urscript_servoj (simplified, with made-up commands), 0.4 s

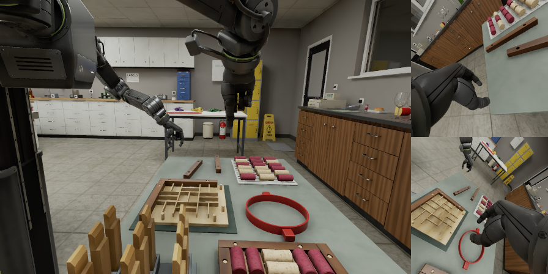R joints 86 79 -93 106 116 -57 -52, 451 -300 243, 0 0 -100, 34 94 0, 15, tips 12 20 104, 13 60 105, 5 36 62, -9 34 55, -18 32 50. L joints 20 62 -59 125 11 -66 75, 408 237 64, 0 0 -100, -100 -9 0, 18, tips 13 -18 104, 13 -61 105, 5 -37 63, -8 -34 56, -18 -33 50. Torso joints 785. Base. Camera 288 -701 301, 26 94 -21, 96 -27 2
right: servoj([1.4953, 1.3735, -1.6264, 1.8579, 2.0209, -0.9963, -0.9107])
right: rq_move(206)
right: set_thumb([0.012, 0.020, 0.104])
right: set_index([0.013, 0.060, 0.105])
right: set_middle([0.005, 0.036, 0.062])
right: set_ring([-0.009, 0.034, 0.055])
right: set_little([-0.018, 0.032, 0.050])
left: servoj([0.3507, 1.0813, -1.0267, 2.1769, 0.1941, -1.1433, 1.3036])
left: rq_move(197)
left: set_thumb([0.013, -0.018, 0.104])
left: set_index([0.013, -0.061, 0.105])
left: set_middle([0.005, -0.037, 0.063])
left: set_ring([-0.008, -0.034, 0.056])
left: set_little([-0.018, -0.033, 0.050])
set_torso([0.785])
set_base([0.000, 0.000, 0.0000])

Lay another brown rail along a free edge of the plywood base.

right: servoj([1.4946, 1.3697, -1.6267, 1.8535, 2.0219, -0.9965, -0.9119])
right: set_thumb([0.013, 0.020, 0.104])
right: set_little([-0.017, 0.033, 0.049])
left: servoj([0.3526, 1.0793, -1.0268, 2.1731, 0.1966, -1.1422, 1.3014])
left: rq_move(198)
left: set_little([-0.018, -0.033, 0.051])
set_base([-0.018, 0.030, -0.2141])
